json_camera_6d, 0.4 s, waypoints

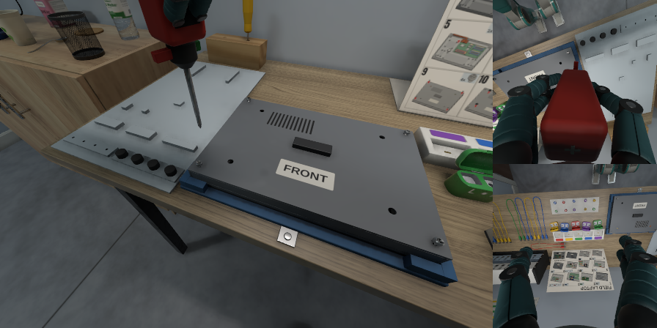R 469 -200 -153, 0 66 75, -93 -28 24, 126, tips 0 -75 146, 12 74 147, -12 74 147. L -67 -145 154, 0 65 76, -72 -53 45, 35, tips 0 26 144, 12 -26 146, -12 -26 146. Base. Head 22 49. Camera 237, 0 -66 -75
{"right": {"position": [0.469, -0.200, -0.153], "rotation": [-0.371, 0.700, -0.610, -0.929, -0.280, 0.244], "gripper": 0.126, "thumb": [0.000, -0.075, 0.146], "index": [0.012, 0.074, 0.147], "middle": [-0.012, 0.074, 0.147]}, "left": {"position": [-0.067, -0.145, 0.154], "rotation": [-0.690, 0.549, -0.471, -0.724, -0.526, 0.447], "gripper": 0.035, "thumb": [0.000, 0.026, 0.144], "index": [0.012, -0.026, 0.146], "middle": [-0.012, -0.026, 0.146]}, "base": [0.000, 0.000, 0.000], "head": [0.379, 0.851]}

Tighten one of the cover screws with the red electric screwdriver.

{"right": {"position": [0.468, -0.200, -0.154], "rotation": [-0.371, 0.701, -0.609, -0.929, -0.281, 0.243], "gripper": 0.126, "thumb": [0.000, -0.075, 0.146], "index": [0.012, 0.074, 0.147], "middle": [-0.012, 0.074, 0.147]}, "left": {"position": [-0.071, -0.105, 0.146], "rotation": [-0.717, 0.526, -0.458, -0.697, -0.541, 0.470], "gripper": 0.020, "thumb": [0.000, -0.018, 0.118], "index": [0.012, 0.013, 0.127], "middle": [-0.012, 0.013, 0.127]}, "base": [0.000, 0.000, 0.000], "head": [0.379, 0.851]}
